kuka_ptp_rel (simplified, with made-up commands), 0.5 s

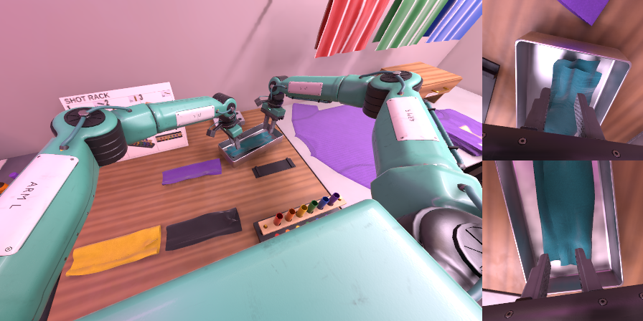R joints 94 46 -111 70 -69 76 -86, 682 -378 893, -10 17 -98, 97 25 -6, 32. L joints 91 -9 -107 58 -75 66 -11, 634 -187 896, -1 -18 -98, 96 26 -5, 32. Torso joints 632. Base. Camera 129 -29 1417, 60 -22 -77, -35 -94 0

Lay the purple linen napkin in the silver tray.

R: PTP_REL {A1 1.29, A2 1.12, A3 0.72, A4 2.85, A5 -1.17, A6 -1.66, A7 1.68}
L: PTP_REL {A1 1.86, A2 -0.69, A3 -0.34, A4 0.57, A5 -1.33, A6 -0.04, A7 1.63}
